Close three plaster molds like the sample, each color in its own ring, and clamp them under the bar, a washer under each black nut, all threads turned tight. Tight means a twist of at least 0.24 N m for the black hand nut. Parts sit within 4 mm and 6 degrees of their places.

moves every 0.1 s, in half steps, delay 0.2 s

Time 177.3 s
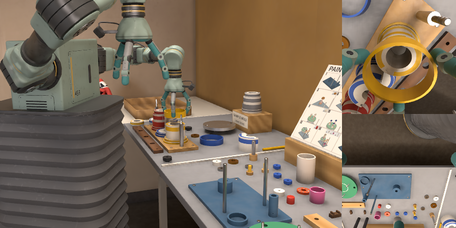C512 R477523490500600500523500597142t500418647i571541647m429541647e451484428 L504579638500600500485500401089t500554647i545475646m455474647e455519688

hold
L496500498
hold
hold
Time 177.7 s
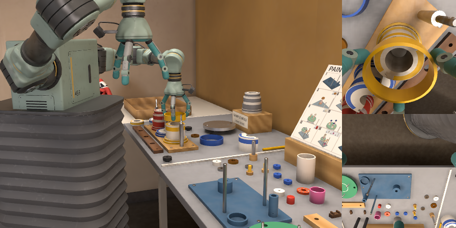C512 R477523490500600500523500597142t500418647i571541647m429541647e451484428 L504582638500600500485500401089t500554647i545475646m455474647e455519688

hold
hold
L497496496
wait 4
L503506499500500504500
L506514501498500508500
L508522502499498511500
L506522501497498510500
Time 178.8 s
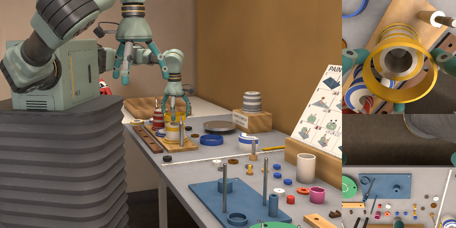C512 R477523490500600500523500597142t500418647i571541647m429541647e451484428 L504582638500600500485500401089t500554647i545475646m455474647e455519688

L502518501
L498514499498500504500
L494508499
L490504497
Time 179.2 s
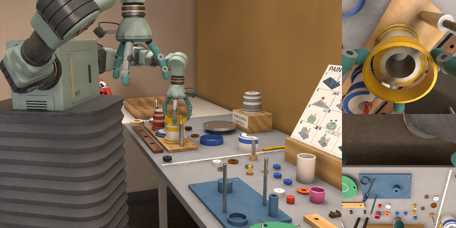C512 R477523490500600500523500597142t500418647i571541647m429541647e451484428 L505586638494600498486498401089t500554647i545475646m455474647e458520687

L492502498501500498500
L493502496502500496500
L495502497502500492500
L495502497503500490500
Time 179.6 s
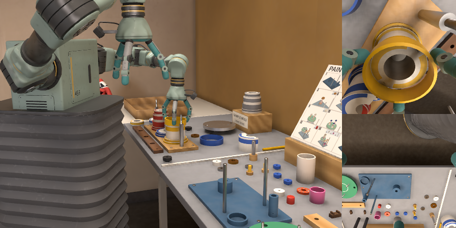C512 R477523490500600500523500597142t500418647i571541647m429541647e451484428 L505587638494600498486497401089t500554647i545475646m455474647e458520687

L496502498503500490500
L496504498502500492500
hold
hold
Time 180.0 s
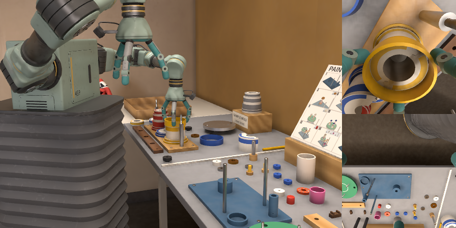C512 R477523490500600500523500597142t500418647i571541647m429541647e451484428 L504588638498600499486499401089t500554647i545475646m455474647e456520688

L498498499501500498500
L498498499
hold
hold
L498506499
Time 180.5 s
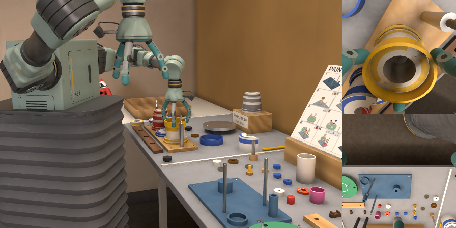C512 R477523490500600500523500597142t500418647i571541647m429541647e451484428 L504589638500600500486500401089t500554647i545475646m455474647e456520688

L498516499
L498530499
L498538499
L496544498i481509497
L496546498
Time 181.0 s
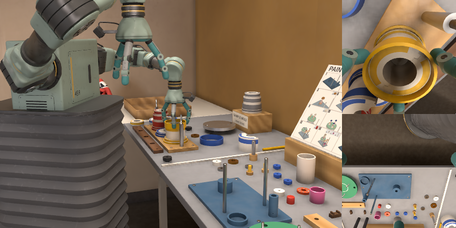C512 R477523490500600500523500597142t500418647i571541647m429541647e451484428 L504591638500600500486500401089t500554647i545475646m455474647e456521688

L496542498
L496536498
L498526499
L498518499
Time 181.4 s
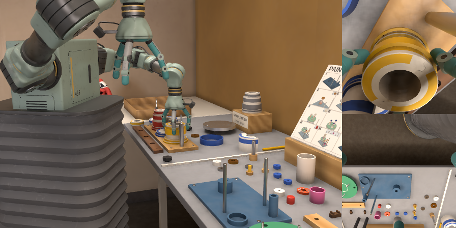C512 R477523490500600500523500597142t500418647i571541647m429541647e451484428 L504598638500600500486500401089t500554647i544475646m455474647e457522687

L498510499
hold
hold
hold
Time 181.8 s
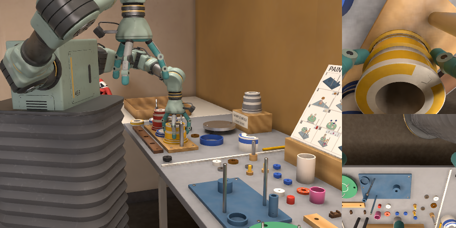C512 R477523490500600500523500597142t500418647i571541647m429541647e451484428 L504602638500600500486500401089t500554647i544475646m455474647e458523687

Lt500491500i485507499m514507499
L498496499t500497500i495503500m505502500
Lt500501500i501500500m499500500
Lt500502500i502499500m498499500
L498494499t500503500i502498500m497498500
L498492499t500504500i503498500m497498500
L496486498t500507500i507495500m494496500
L496476498t500505500
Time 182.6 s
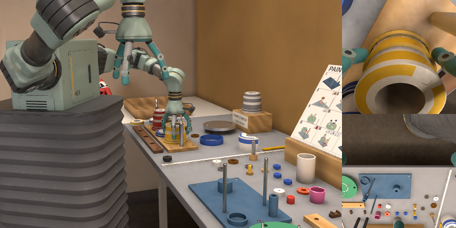C512 R477523490500600500523500597142t500418647i571541647m429541647e451484428 L504602638500600500486500401094t500556647i547473647m452472647e458523687

L496456498
L498438499i502499500
L498420499
L496416498
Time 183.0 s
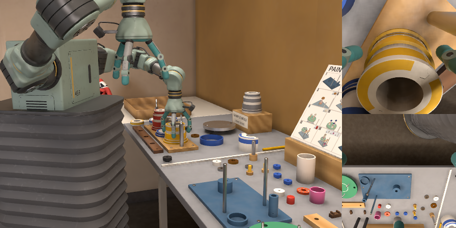C512 R477523490500600500523500597142t500418647i571541647m429541647e451484428 L504600638500600500486500401108t500562647i553469647m447469647e458522687

L496424498
L496444498
L498464499
hold
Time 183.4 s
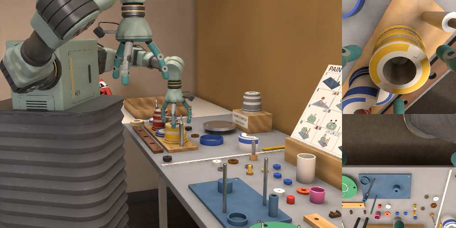C512 R477523490500600500523500597142t500418647i571541647m429541647e451484428 L504588638500600500486500401108t500562647i554469647m446469647e456520688

hold
hold
hold
L499478497t500495500i497502500m503502500
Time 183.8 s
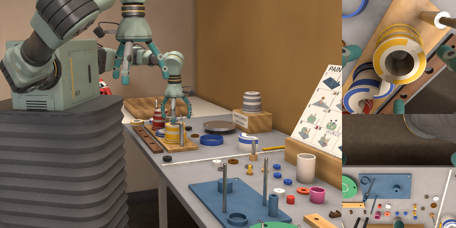C512 R477523490500600500523500597142t500418647i571541647m429541647e451484428 L504584638500600500486500401108t500562647i554469647m446469647e455520688

L499456497500498500500t500487500i490506500m510506500
L506426494500494500500i490506500m510506500
L514410491500486500500i490506500m510506500
L528408486500472500500t500497500i490506500m510506500
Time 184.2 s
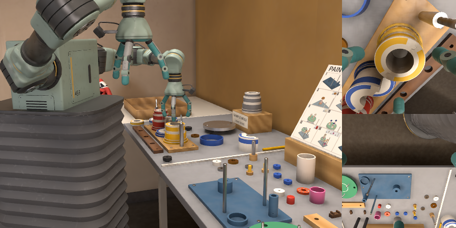C512 R477523490500600500523500597142t500418647i571541647m429541647e451484428 L505581638500600500486500401094t500554647i548472647m452472647e455520688

L543420480500458500500t500497500i490506500m510506500
L562440474500442500500t500495500i490506500m510506500
Re500500500 L580462465500426500500t500489500i491505500m505503500e585490459
L599488460500410500500t500488500i495503500m504503500
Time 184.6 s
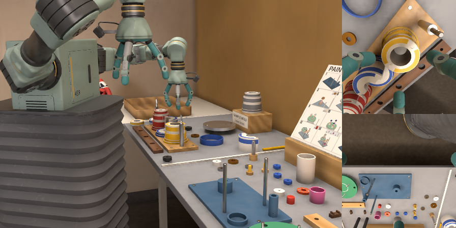C512 R477523490500600500523500597142t500418647i571541647m429541647e451484428 L509569636500600500500500400072t500548647i536479647m464479647e459518687

L613510454500396500500t500499500
L624534450501386498500t500497499i492504498m509505498
L628550446501380498500t500496500i499501500m503501500
L633562446501376498500t500495499i496502499m504502499
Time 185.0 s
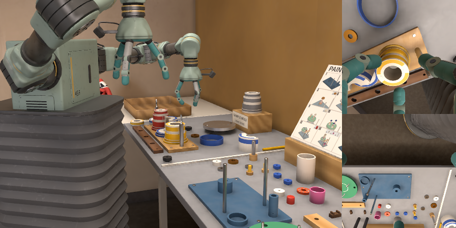C512 R477523490500600500523500597142t500418647i571541647m429541647e451484428 L524567630500600500544500410057t500539647i530483647m469482647e472517680

L634568444501374498500t500490498i491505497m509505497
L636572445501374498500t500498500i502499500m498499500
L634574444501374498500m496498501
L627570448501380498500
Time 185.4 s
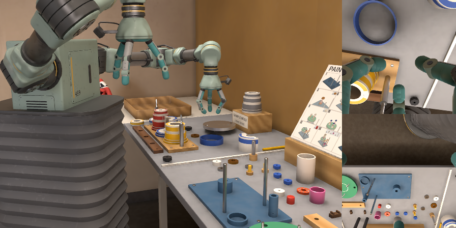C512 R477523490500600500523500597142t500418647i571541647m429541647e451484428 L544576623499600500588500453040t500531645i523487645m477487645e487522669

L617564451501388498500
L599554458501404498500
L581544466501422498500
L559534475501442498500
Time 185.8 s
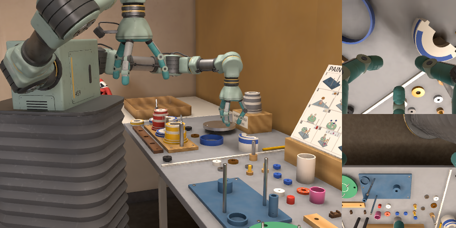C512 R477523490500600500523500597142t500418647i571541647m429541647e451484428 L563587615499600500599501513050t500533646i528484646m471484646e501529652

L542524481501458498500
L524512488501474498500
hold
hold
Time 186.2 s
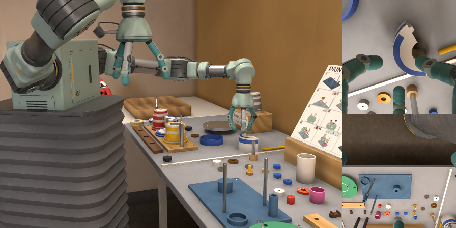C512 R477523490500600500523500597142t500418647i571541647m429541647e451484428 L573592611499600500590501543050t500533646i529483646m471484646e507533640

hold
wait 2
L497504501
L495510502
L495524502
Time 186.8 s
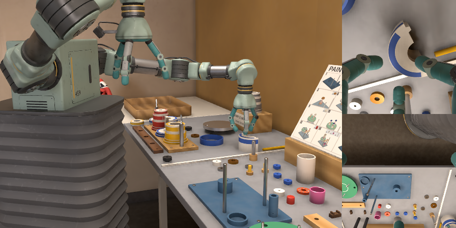C512 R477523490500600500523500597142t500418647i571541647m429541647e451484428 L574593610500600500589500546050t500533646i529483646m471484646e508533637

L495534502
L496540500
L497538501
L498528499
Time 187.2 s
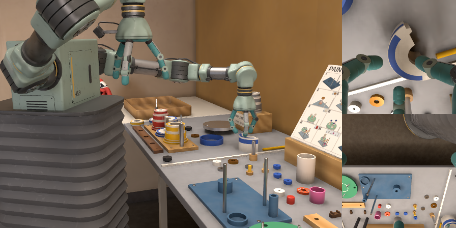C512 R477523490500600500523500597142t500418647i571541647m429541647e451484428 L574595611500600500589500546050t500533646i529483646m471484646e508535637

L498520499
hold
hold
L496498500
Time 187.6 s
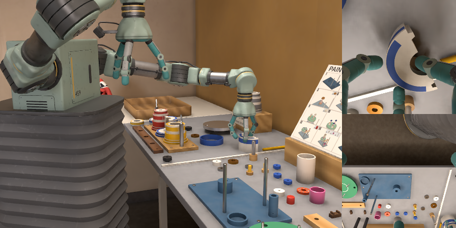C512 R477523490500600500523500597142t500418647i571541647m429541647e451484428 L574601611500600500589500546050t500533646i529483646m471484646e508538636

hold
hold
hold
hold
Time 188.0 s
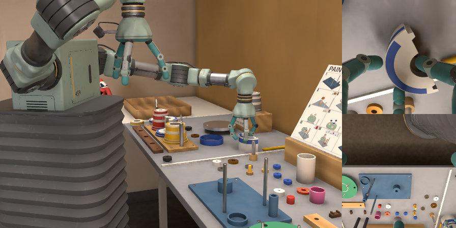C512 R477523490500600500523500597142t500418647i571541647m429541647e451484428 L574602611500600500589500546050t500533646i529483646m471484646e508538636

hold
Lt500496500i497502500m504502500
hold
Lt500496500i497502500
Lt500496500i497502500m504502500
Lt500496500i497502500
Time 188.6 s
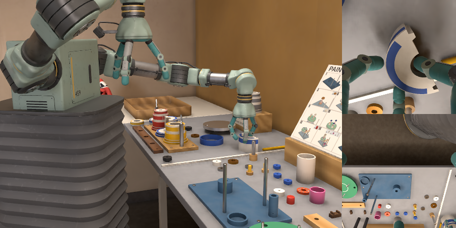C512 R477523490500600500523500597142t500418647i571541647m429541647e451484428 L574602611500600500589500546045t500530646i527485646m474485646e508538636

Lt500496500i497502500m503502500
Lt500496500i497502500m504502500
Lt500501500i496502500
Lt500498499i497501499m503502499
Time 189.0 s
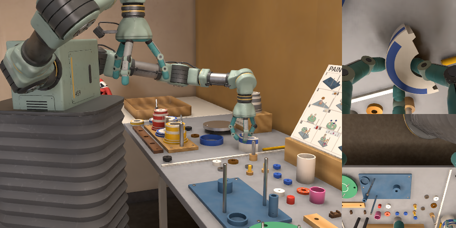C512 R477523490500600500523500597142t500418647i571541647m429541647e451484428 L574602611500600500589500546036t500525647i523487646m478487646e508538636

Lt500493498i493504497m507505497
Lt500488495i488507494m512507494
Lt500489496i489508495m512508494
hold
Lm510508495
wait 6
L491488500
L483480498i491509496m510509495
L472464494
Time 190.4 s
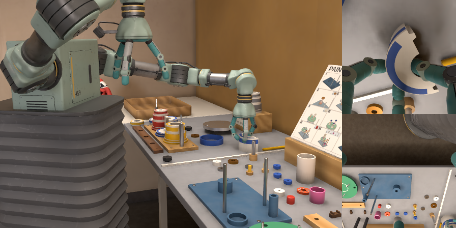C512 R477523490500600500523500597142t500418647i571541647m429541647e451484428 L574602611500600500589500546032t500524646i520487645m480488646e508538636

L460450490
L446432487
L436422484
L438424485m508509495
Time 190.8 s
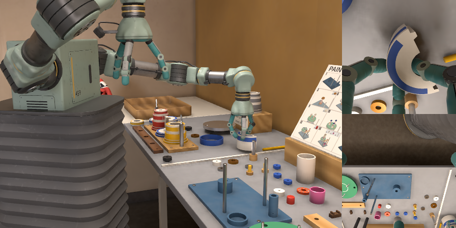C512 R477523490500600500523500597142t500418647i571541647m429541647e451484428 L571598610500600500589500546031t500525646i521489646m480488646e506537640

L444432486500500500500
L456446488
L466460491
hold
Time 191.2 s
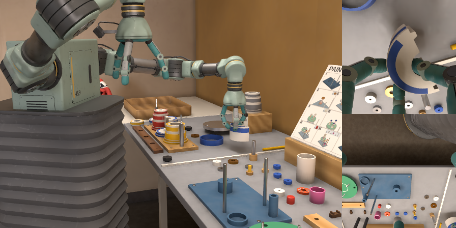C512 R477523490500600500523500597142t500418647i571541647m429541647e451484428 L563588608500600500589500546031t500525647i521489646m480489645e503533647

hold
hold
L496494498
Li492508495m508508496
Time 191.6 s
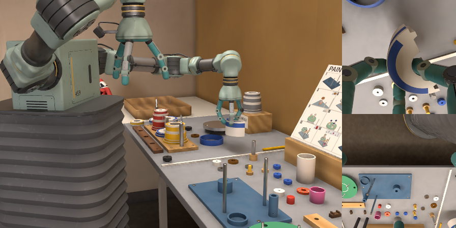C512 R477523490500600500523500597142t500418647i571541647m429541647e451484428 L559583607500600500589500546031t500525647i520489646m480489645e502531650

hold
B500501501
B497507505
B492518514
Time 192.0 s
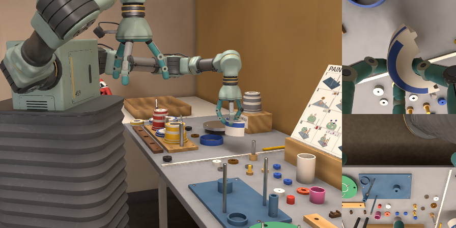C512 R477523490500600500523500597142t500418647i571541647m429541647e451484428 L559583607500600500589500546031t500525647i520489645m480489645e502530650

B486532525
B481544534
Lt500488495i493508496m507509496 B476554541
B473559545
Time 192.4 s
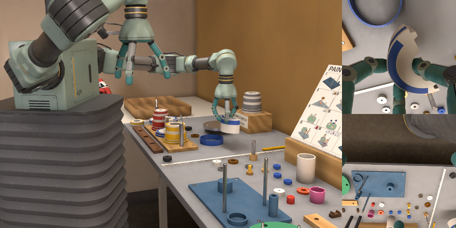C512 R478523501500600501518499598142t500418647i571541647m429541647e454483437 L554583621500600501587500550031t500525647i520489645m480489645e498530660

B472561547
B474558545
B477551541
B481542533
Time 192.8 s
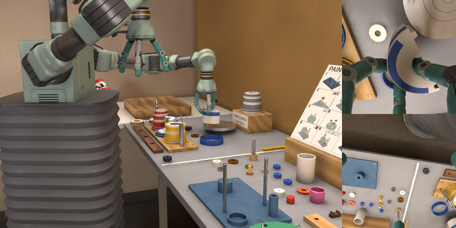C512 R478523539500600500506500600142t500418647i571541647m429541647e462483468 L538584667500600500580500561032t500525647i521489645m480489645e478530695

B486531524
B492517513
hold
hold
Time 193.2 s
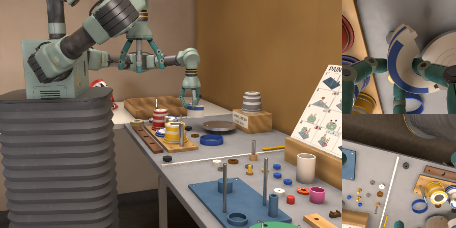C512 R475523561500600500497500600142t500418647i571541647m429541647e465484492 L525583695500600500574500567032t500525647i521489645m480489645e461530719

hold
Li494508497
hold
hold
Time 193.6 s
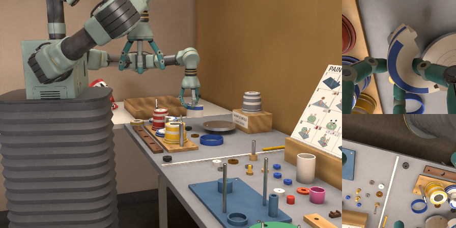C512 R476523560500600501497499600142t500418647i571541647m429541647e465484494 L525583693500600501574500567032t500525647i521489645m480489645e459530721

hold
hold
hold
L490490490500502500500m506508497
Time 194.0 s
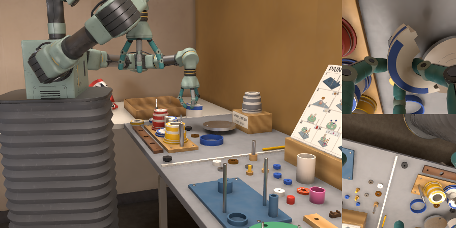C512 R475523562500600500497500600142t500418647i571541647m429541647e466484495 L524583695500600500574500567032t500525647i521489646m480489645e459530722

L479486484500506500500
L460476472500510500500
L446466457500516500500
L427454441500522500500
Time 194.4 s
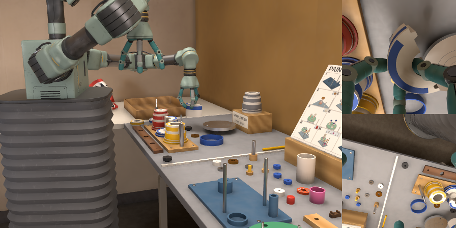C512 R475523561500600500497500600142t500418647i571541647m429541647e466484494 L523583694500600500575500566032t500525647i521489646m480489646e459530722

L411444425500528500500
L395436412500534500500
L385432405500536500500
L379438399501538503500
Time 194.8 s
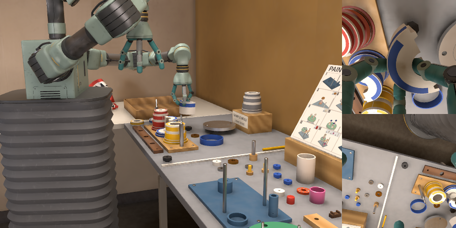C512 R475523561500600500497500600142t500418647i571541647m429541647e466484494 L513577685500600500582500558032t500525647i521489646m480489646e456528725

L380448402501536503500
L392468413501534503500
L410488427499528502500
L433508446499520502500
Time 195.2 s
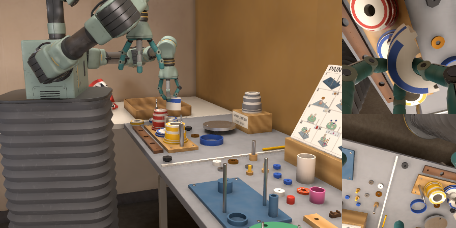C512 R475523561500600500497500600142t500418647i571541647m429541647e466484494 L496568671500600501591500541032t500525647i521489646m480489646e455524726

L454522462499514502500
L471530478i495508497
L482534486500506500500
L489532492
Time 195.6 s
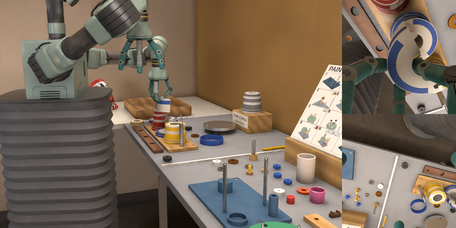C512 R475523561500600500497500600142t500418647i571541647m429541647e466484494 L486569663500600501595500531032t500525647i521489646m480489646e457525724

L491526495
L495516497
hold
hold
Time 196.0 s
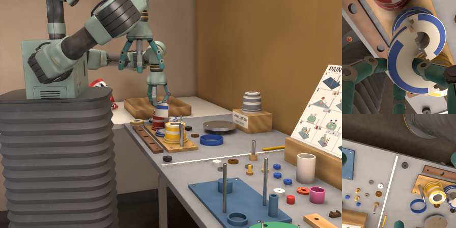C512 R475523561500600500497500600142t500418647i571541647m429541647e466484494 L484574662499600501596500529032t500525647i521489646m480489646e457529724

hold
hold
Lt500487494
hold
hold
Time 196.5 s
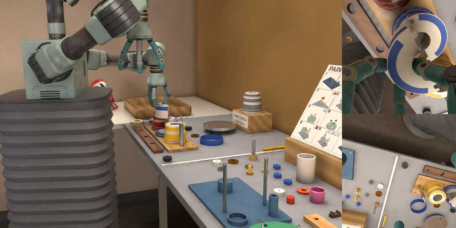C512 R475523561500600500497500600142t500418647i571541647m429541647e466484494 L484575662500600501596500529032t500525647i521489646m480489646e456530724

L498498499
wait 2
L497508501502498496500
L497520501504498493500
L496538503
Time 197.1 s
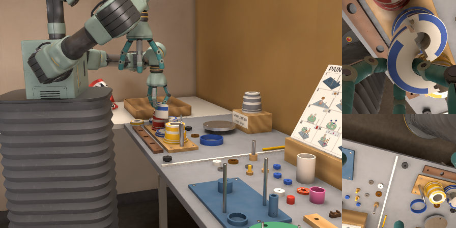C512 R475523561500600500497500600142t500418647i571541647m429541647e466484494 L484575662500600501596500529032t500525646i521489646m480489646e456530724

L497552501503498495500
L497562501
L497566501
L498562499
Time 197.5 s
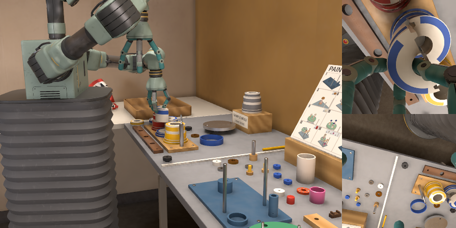C512 R475523561500600500497500600142t500418647i571541647m429541647e466484494 L484581662502600502595497530032t500525646i521489646m480489646e456532724

L498552499
L498538499
L498524499
L502510501
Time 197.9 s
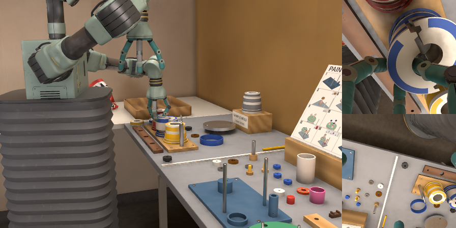C512 R475523561500600500497500600142t500418647i571541647m429541647e466484494 L484591662502600502595497531032t500525646i521489646m480489646e454538724

L506504501
L510500503
L510498503
L508498502
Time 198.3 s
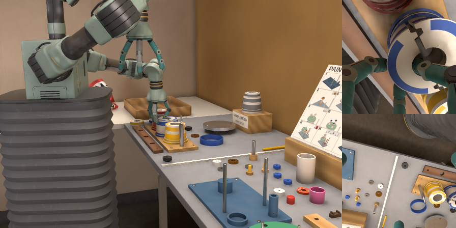C512 R475523561500600500497500600142t500418647i571541647m429541647e466484494 L485593662503600502595497531032t500525646i521489646m480489646e453540724

hold
hold
hold
hold
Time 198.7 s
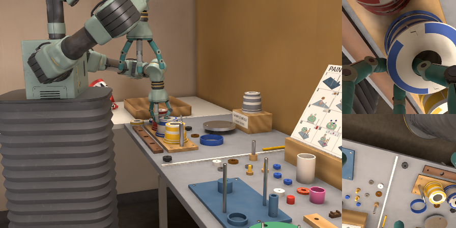C512 R475523561500600500497500600142t500418647i571541647m429541647e466484494 L486593663503600502595497531032t500525646i521489646m480489646e454540724

Lt500493498i497504499m503505499
Lt500501500i499500500m501500500
Lt500502500i501499500m499499500
Lm499500500
L498496499i501500500
L497494501
L497490501m499500500
L497486501
L498476499499500502500
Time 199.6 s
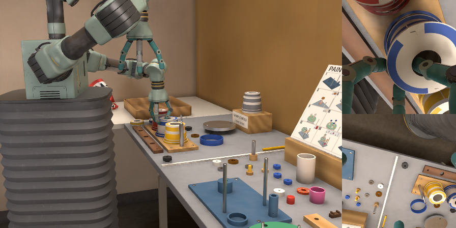C512 R475523561500600500497500600142t500418647i571541647m429541647e466484494 L487593663503600502595497531036t500528646i522488646m479488646e454540724

L498464499
L498454499496500503500
L498450499496500503500
L498456499495500504500i501500500m499500500
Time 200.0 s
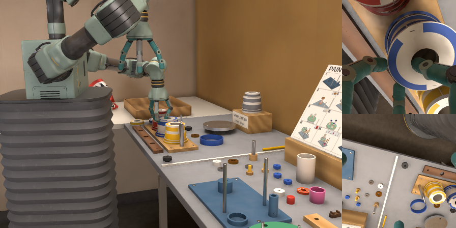C512 R475523561500600500497500600142t500418647i571541647m429541647e466484494 L487591663502600502595497530036t500528646i523488646m478487646e454538724

L498466499498500504500i501499500m498499500
L498478499
Li501498500
hold
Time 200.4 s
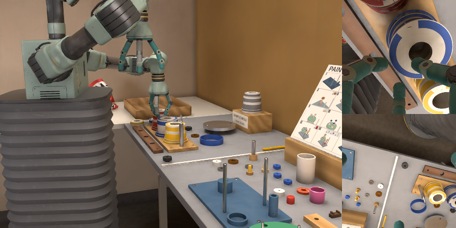C512 R475523561500600500497500600142t500418647i571541647m429541647e466484494 L487584663501600500595499531037t500527646i523488646m477487646e455535725

Lm500499500
hold
Lt500501500
L496496503500498500500t500505500i504498500m496498500
L489490517500492500500t500513500i511493500m488493500
L478482538500484500500t500520500i518490500m482490500
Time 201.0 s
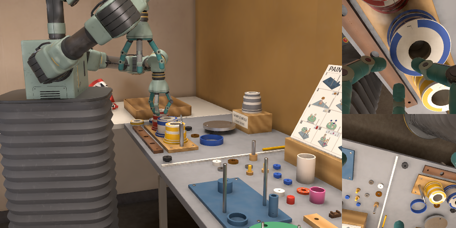C512 R475523561500600500497500600142t500418647i571541647m429541647e466484494 L487583663500600500595500531039t500528646i524486646m476486646e455534724

L464470567500474500500t500519500i517490500m483490500
L450460594500464500500
L439448619500454500500
L431442638500446500500
